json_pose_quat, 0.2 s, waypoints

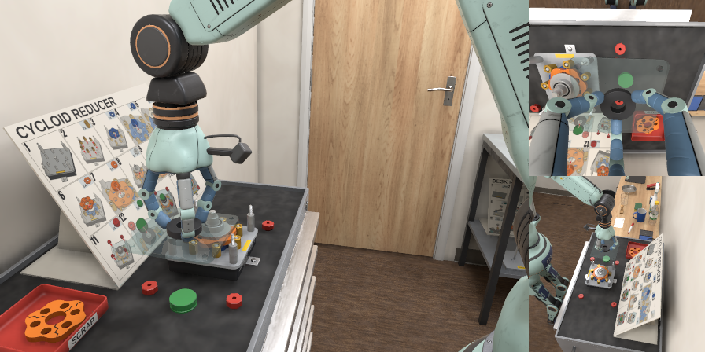R 466 -58 1093, 0 0 -100, 49 87 0, 45, tips 0 -29 146, 27 16 146, -27 15 146. Base. Camera 222 431 1380, 22 -90 -37, -97 -24 0
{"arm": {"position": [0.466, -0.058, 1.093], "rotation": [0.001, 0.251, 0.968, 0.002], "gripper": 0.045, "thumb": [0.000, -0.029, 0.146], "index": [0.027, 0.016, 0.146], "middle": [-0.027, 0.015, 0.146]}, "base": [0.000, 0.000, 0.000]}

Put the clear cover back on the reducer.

{"arm": {"position": [0.467, -0.111, 1.098], "rotation": [0.001, 0.252, 0.968, -0.002], "gripper": 0.030, "thumb": [0.000, -0.007, 0.136], "index": [-0.002, -0.001, 0.130], "middle": [0.003, -0.001, 0.130]}}
